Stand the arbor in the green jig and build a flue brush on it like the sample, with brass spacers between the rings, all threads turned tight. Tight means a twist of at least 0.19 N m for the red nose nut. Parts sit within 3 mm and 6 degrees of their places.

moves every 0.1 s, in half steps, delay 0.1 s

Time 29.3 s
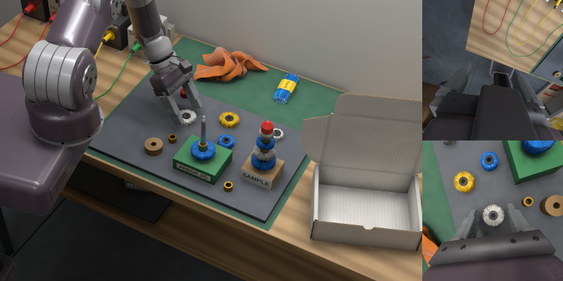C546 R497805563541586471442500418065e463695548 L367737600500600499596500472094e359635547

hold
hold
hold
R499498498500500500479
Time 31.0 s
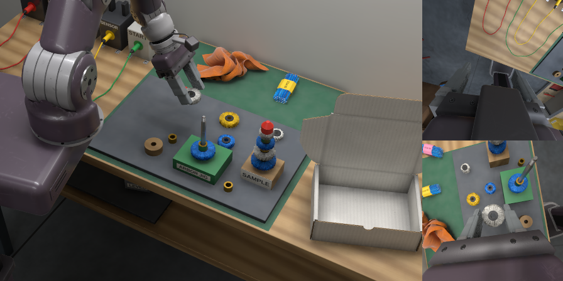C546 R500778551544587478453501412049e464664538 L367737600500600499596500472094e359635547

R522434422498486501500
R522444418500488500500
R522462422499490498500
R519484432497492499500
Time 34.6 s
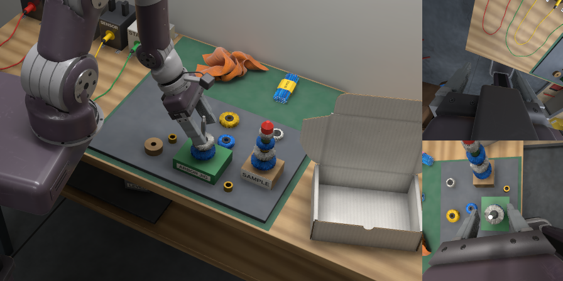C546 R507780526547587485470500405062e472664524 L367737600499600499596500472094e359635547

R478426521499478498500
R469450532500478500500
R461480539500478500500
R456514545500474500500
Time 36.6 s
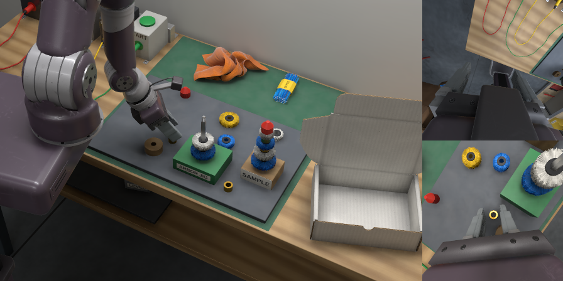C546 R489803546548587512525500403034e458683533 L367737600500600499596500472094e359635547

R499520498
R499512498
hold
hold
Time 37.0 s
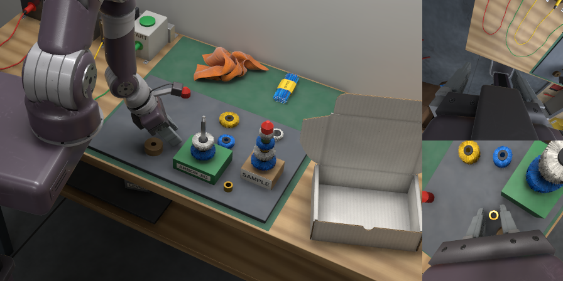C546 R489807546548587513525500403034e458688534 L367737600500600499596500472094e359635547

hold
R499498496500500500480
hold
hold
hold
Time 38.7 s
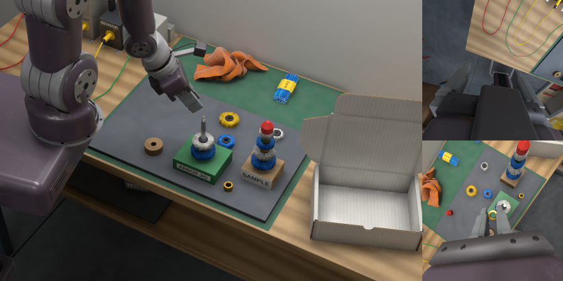C546 R502766531548587513526501403020e464650511 L367737600500600499596500472094e359635547

R528490471
R516514484
R506520492
R501512496
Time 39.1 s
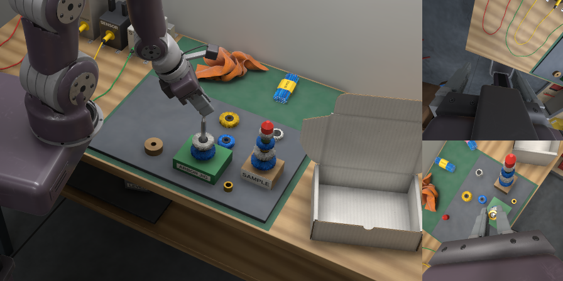C546 R507765526548587512525500403020e467648505 L367737600500600499596500472094e359635547

hold
hold
hold
hold
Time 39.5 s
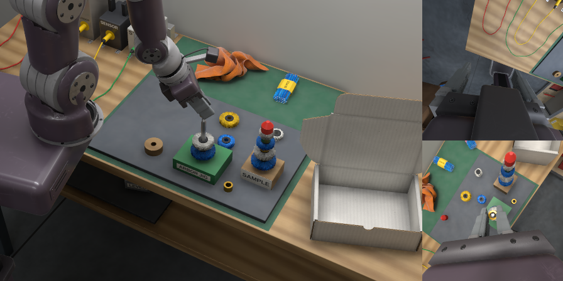C546 R507766526548587512525500403020e468649505 L367737600500600499596500472094e359635547

R500506500
R498514501
R498522501
R499528498e514526516
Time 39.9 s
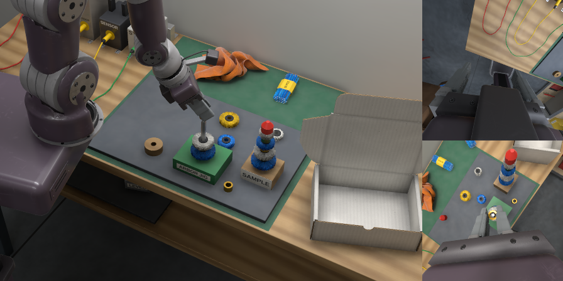C546 R507768526549587512525500403020e468651506 L367737600500600499596500472094e359635547

R499534498
R499540498
R499548498
R499552498
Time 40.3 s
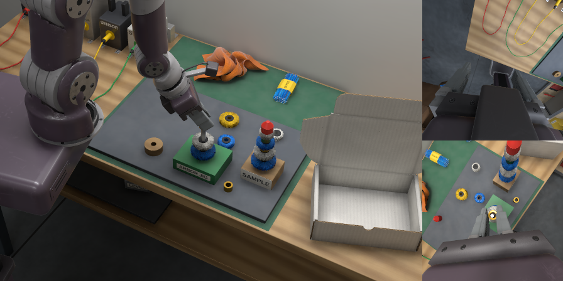C546 R507777526548587512525500403020e471657510 L367737600500600499596500472094e359635547

R497542499
R497528497
hold
R499502496
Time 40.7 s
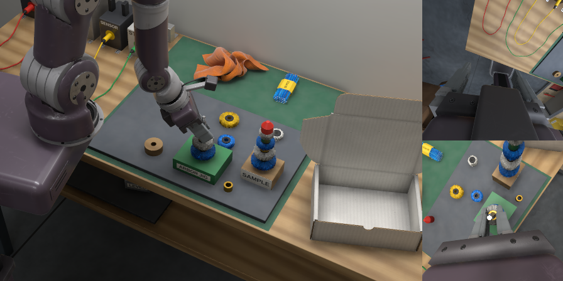C546 R507785526549587513525500403020e473666513 L367737600500600499596500472094e359635547

hold
hold
R499500498500500500540
hold
hold
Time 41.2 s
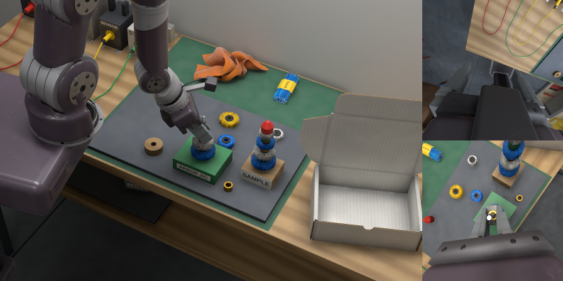C546 R507785526549586513525500403024e473667513 L367737600500600499596500472094e359635547

hold
R499494498
R499476498500502500500
R499458498501506502500
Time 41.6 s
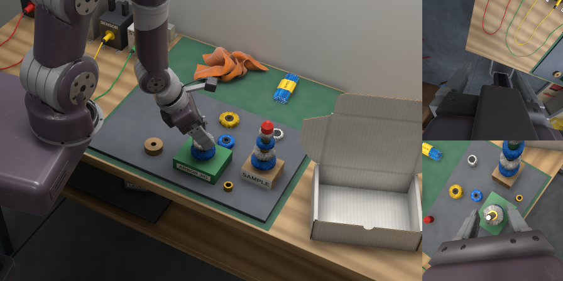C546 R507785526549587513525500403060e473667513 L367737600500600499596500472094e359635547

R502444499499518504500
R503440501498528505500
R503444503498534505500
R506452504500536506500
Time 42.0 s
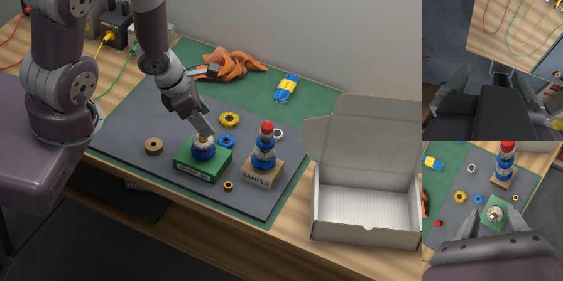C546 R507774526548588507514500401060e471656512 L367737600500600499596500472094e359635547

R508458506500536506500
R509462507500536506500
R510466511500536506500
R514472514500536506500
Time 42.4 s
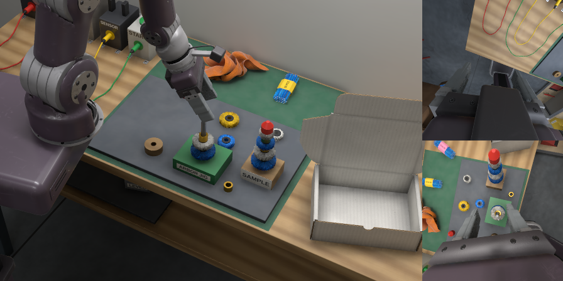C546 R509765528544590495487500401060e471647515 L367737600500600499596500472094e359635547

R515484518500536506500
R516496522502536506500
R516506522504536505500
R515514518504536505500
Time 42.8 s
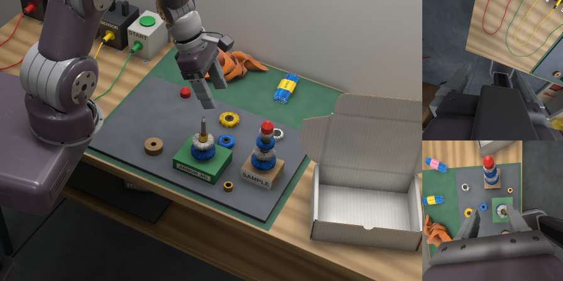C546 R512761532536592485462500408060e475645519 L367737600500600499596500472094e359635547

R514520516505536507500
R512524515505536507500
R509526514504536505500
R508526510503536503500
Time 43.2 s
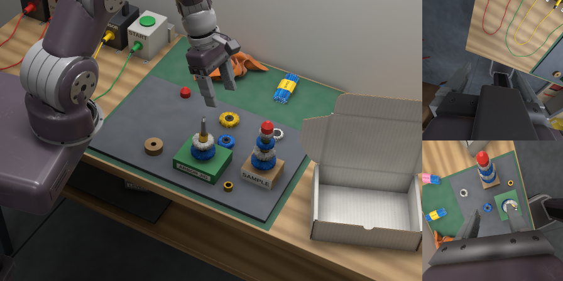C546 R516766536527594479438500421060e480650523 L367737600500600499596500472094e359635547

R507528508506536504500
R505530507506536504500
R505530507505534502500
R505530507507534502500
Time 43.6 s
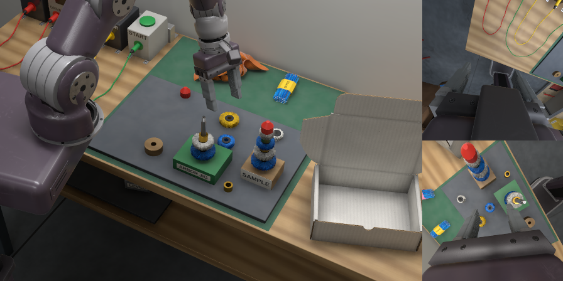C546 R517772539517595475420499441060e485657526 L367737600500600499596500472094e359635547

R505532507507536502500
R502534506507536502500
R502536506507534502500
R501538504507534502500
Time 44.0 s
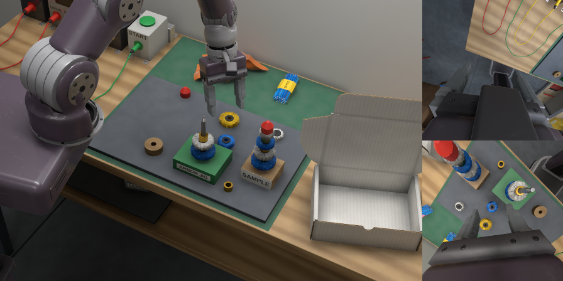C546 R518780540509597476407500464060e489664528 L367737600500600499596500472094e359635547

R501540504507536502500
R501544504507536502500
R501548504506534500500
R501548502506530500500
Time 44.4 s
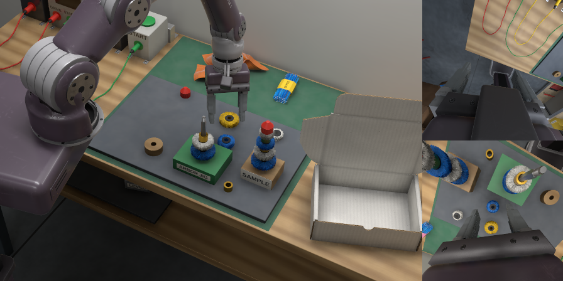C546 R519789542502598479401500490060e493673529 L367737600500600499596500472094e359635547

R498542501506524500500
R497532499504516499500
R497516499502508499500
R499504498502502499500
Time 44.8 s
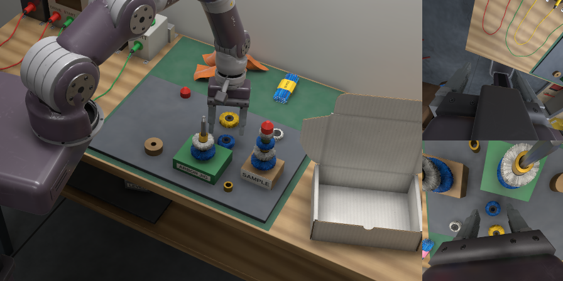C546 R519798542498598482400500508060e496681529 L367737600500600499596500472094e359635547

hold
hold
R499516498500500500496
R499534498
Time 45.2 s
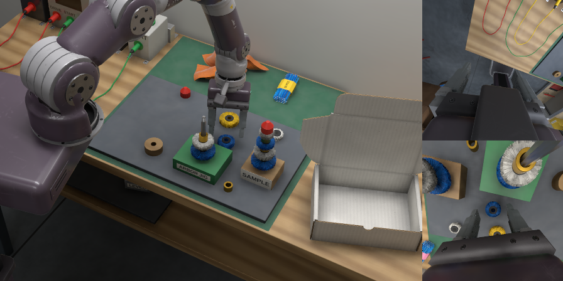C546 R519799542498598483400500509060e496681529 L367737600500600499596500472094e359635547

R499538498
R499530498
R497518497
hold
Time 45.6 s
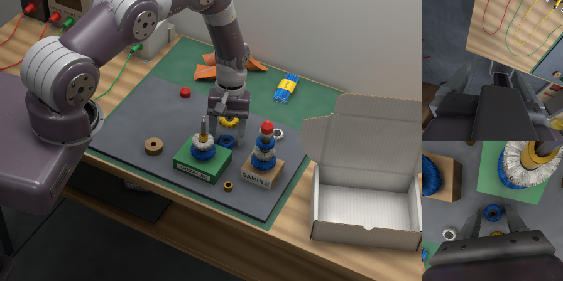C546 R519807542498598482400500509056e497688530 L367737600499600499596500472094e359635547

hold
hold
hold
hold
R499498498500500500480
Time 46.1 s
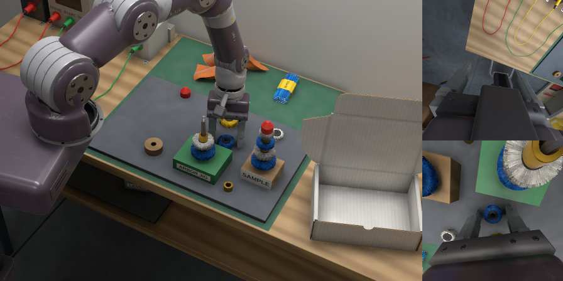C546 R519808542498598483400500509056e497689530 L367737600500600499596500472094e359635547

hold
hold
hold
R497486499500498500500
R497462499500496500500
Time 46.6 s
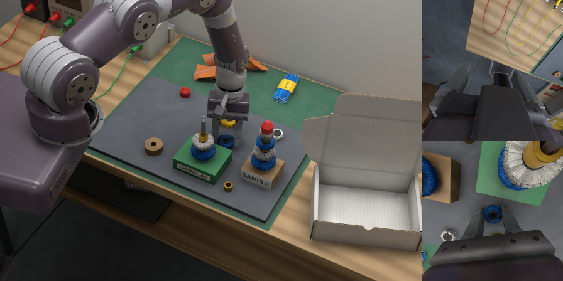C546 R519808542498598483400500509041e497689530 L367737600499600499596500472094e359635547

R497434497500488500500
R494410494500478500500
R488402491500470500500
R486406490500464500500
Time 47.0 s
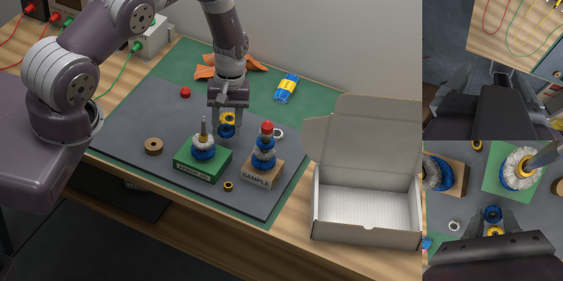C546 R519795542500599483400500500041e495677528 L367737600499600499596500472094e359635547

R483416487498462501500
R480420486498462501500
R477424483498462501500
R474426480498462501500
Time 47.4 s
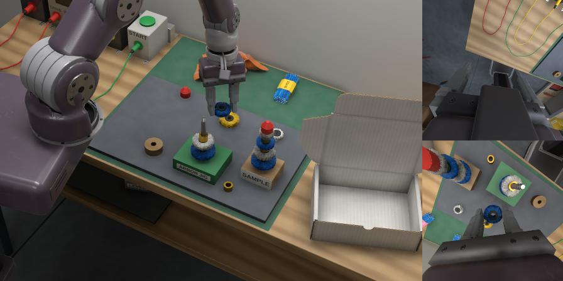C546 R516777539505599484404501473041e489660524 L367737600499600499596500472094e359635547

R468430475498462501500
R460434470501464502500
R457450468501470502500
R460476470498478501500
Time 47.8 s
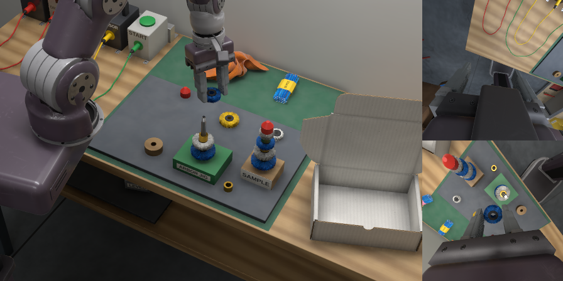C546 R509762535509599486415501448041e480645517 L367737600499600499596500472094e359635547

R469506477498484501500
R483528487500488500500
R492530494500492500500
R497514497
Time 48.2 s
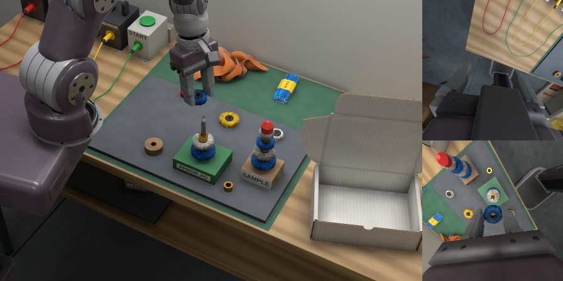C546 R502762530511598487422500437041e477643515 L367737600500600499596500472094e359635547

hold
hold
hold
R507506489
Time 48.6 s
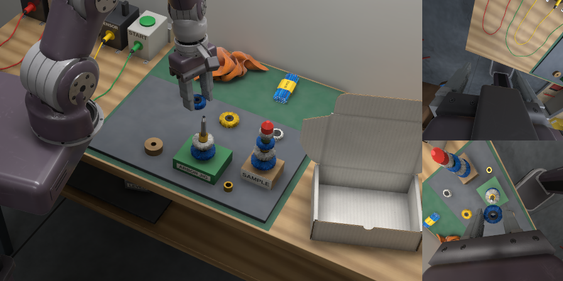C546 R502764530511598487423500436041e477644516 L367737600500600499596500472094e359635547

R516516480500502500500
R519520476
R516520480
R508524487
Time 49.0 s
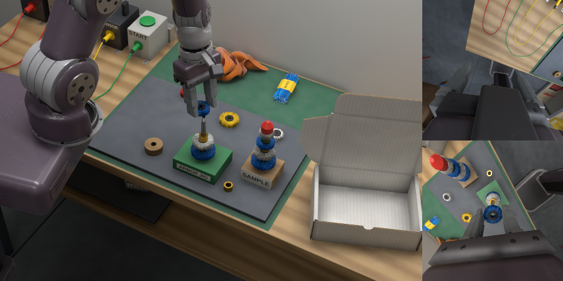C546 R505767527511599487423500437041e481646516 L367737600500600499596500472094e359635547

R501526496
R497530499
R497530499
R499536498
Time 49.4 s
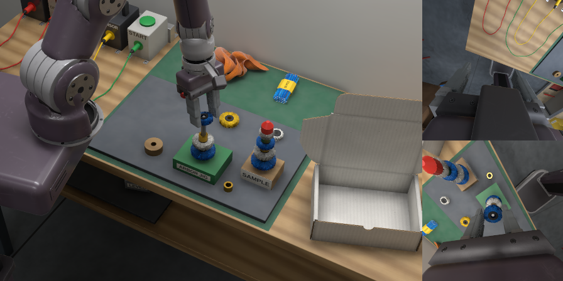C546 R506773525511598486423500437041e484651517 L367737600500600499596500472094e359635547

R499542498
R499536498
R497524499
R497512499
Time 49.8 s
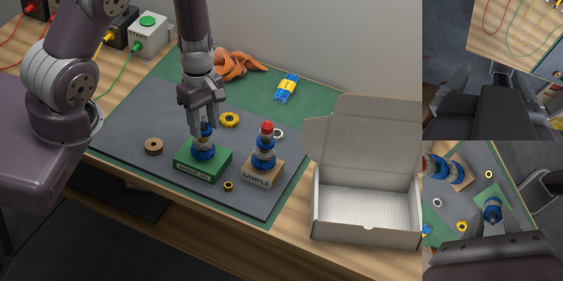C546 R506782525511598486423500437041e486658520 L367737600500600499596500472094e359635547

hold
hold
hold
R499500498
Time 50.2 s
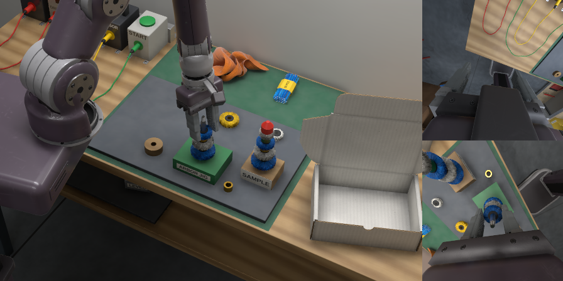C546 R506783525511598486423500437041e486659520 L367737600500600499596500472094e359635547

hold
hold
hold
R499498498
hold
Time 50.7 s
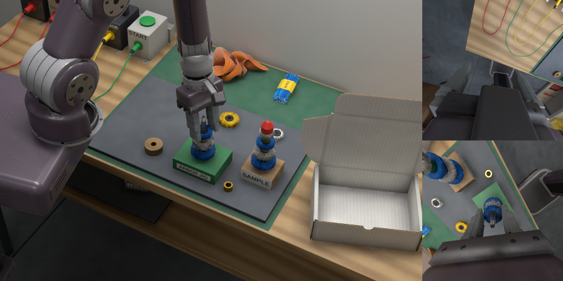C546 R506783525511598487423500437041e487659520 L367737600500600499596500472094e359635547

hold
hold
R497498499500500500515
hold
hold
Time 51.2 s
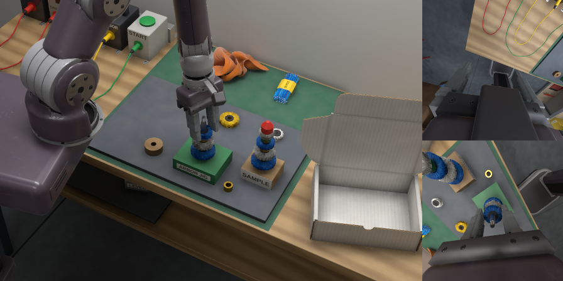C546 R506783525511598486423500437041e487659520 L367737600500600499596500472094e359635547

hold
hold
R499486498
R499468498
R503460490
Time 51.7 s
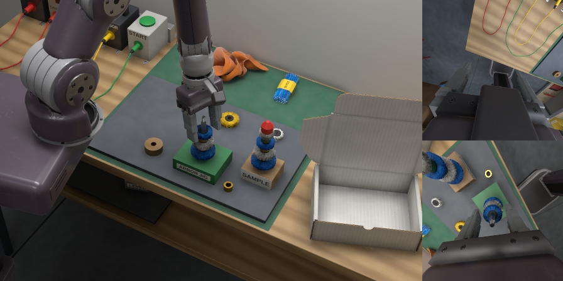C546 R506782525511598486423500437056e486658520 L367737600499600499596500472094e359635547

R512462479500498500500
R525484464500496500500
R539512448500494500500
R545538442500494500500
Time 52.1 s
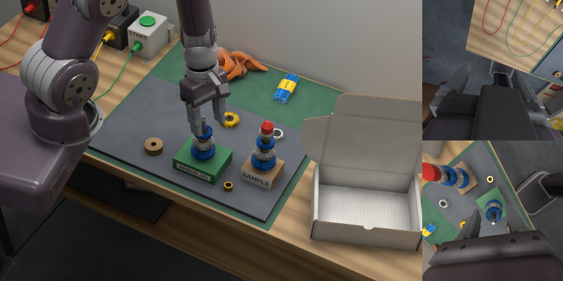C546 R509775521511598487424500436056e487652515 L367737600500600499596500472094e359635547

R544558444500492500500
R536572451500492500500
R525578464499492498500
R515568478
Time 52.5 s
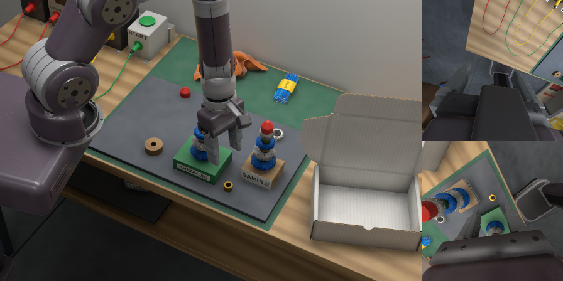C546 R518787510511599488427499431056e497663508 L367737600500600499596500472094e359635547

R506550487
R502530495501498497500
hold
hold
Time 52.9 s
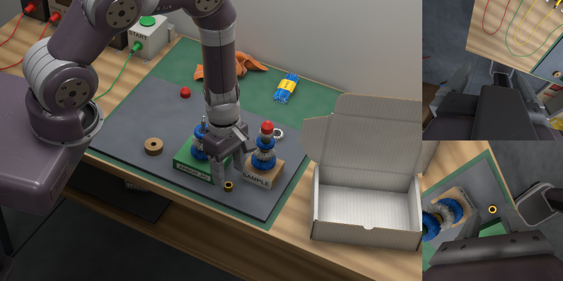C546 R520799506512599488429500430056e499674506 L367737600500600499596500472094e359635547

R497498499500500500500
hold
hold
hold
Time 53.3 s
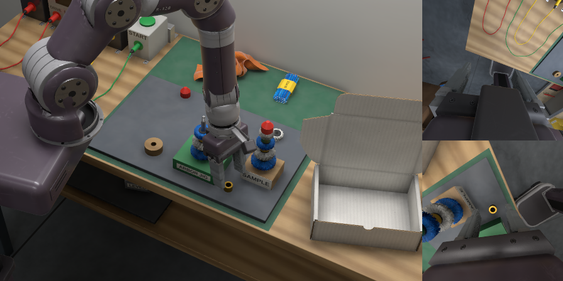C546 R521799506512599488429500430056e499675506 L367737600499600499596500472094e359635547

hold
R497510499500500500473
R499524498
R500530500
R500526500
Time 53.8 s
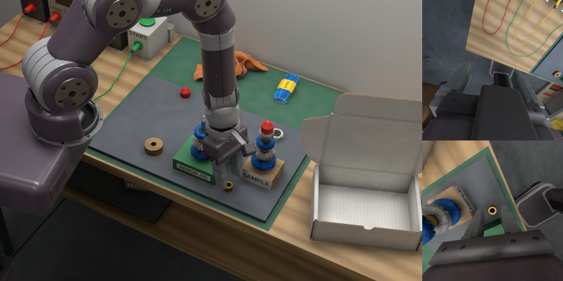C546 R520802506512599488429500430028e499677506 L367737600500600499596500472094e359635547

R497524499
R497520499
R497510499
hold
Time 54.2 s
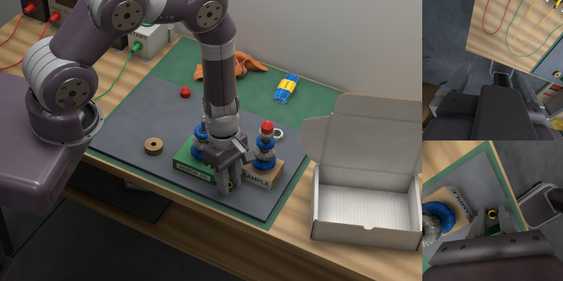C546 R521807506512599488429500430029e500683506 L367737600499600499596500472094e359635547

hold
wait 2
R499498498500500500485
hold
hold
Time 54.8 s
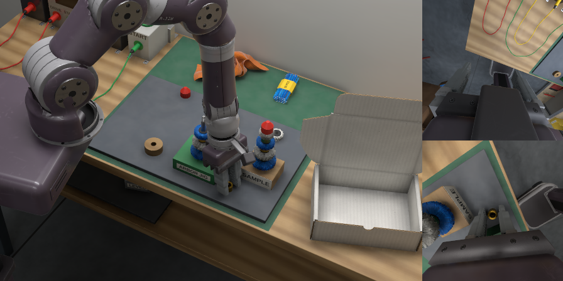C546 R521808507512599488429500430020e500683506 L367737600499600499596500472094e359635547

hold
R497486499
R497466499
R496442501
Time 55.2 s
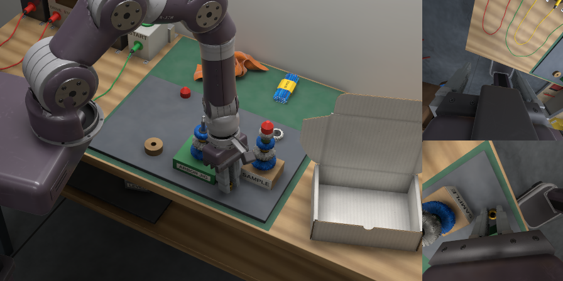C546 R521806507512599488429500430020e500682506 L367737600499600499596500472094e359635547

R493420505
R489404510
R483400517
R474402524
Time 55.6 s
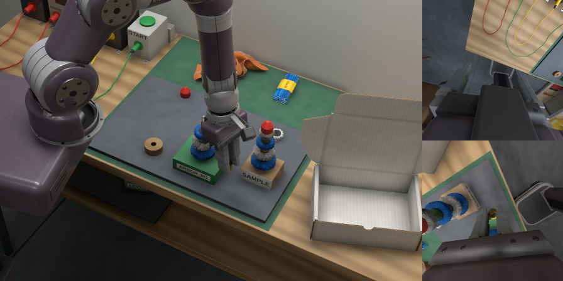C546 R519788509513598488429501429020e497667506 L367737600499600499596500472094e359635547

R469406532
R461414541
R456422549
R453438553
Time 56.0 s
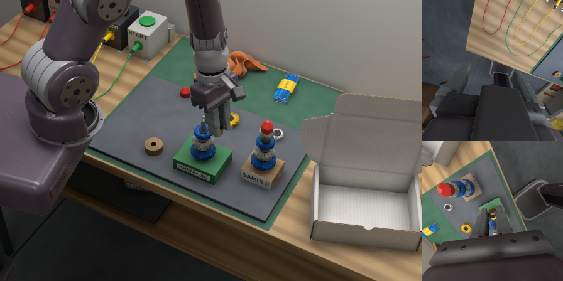C546 R513769517513598488429501430020e489648509 L367737600499600499596500472094e359635547

R452460551
R461484541
R476508528
R488518513
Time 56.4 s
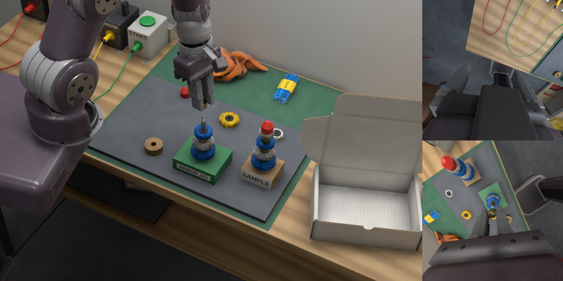C546 R504762527513598488429500429020e479641513 L367737600500600499596500472094e359635547

hold
hold
hold
hold
